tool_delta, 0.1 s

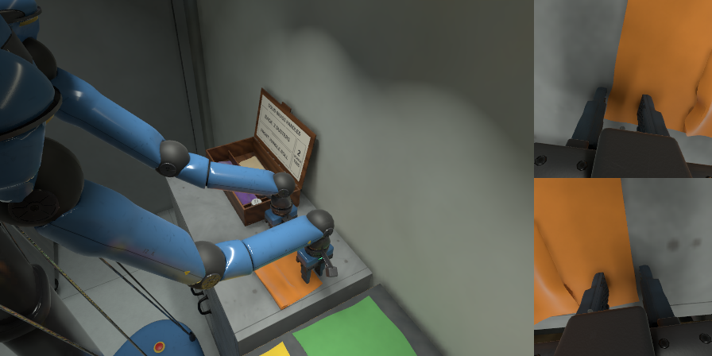R 136 865 572, 1 100 0, 85 0 52, 38. L 45 865 722, 0 100 0, -85 0 -52, 38. Base. Camera 880, 0 65 76, 100 0 0

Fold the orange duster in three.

R500500502 L500500503 B500500500
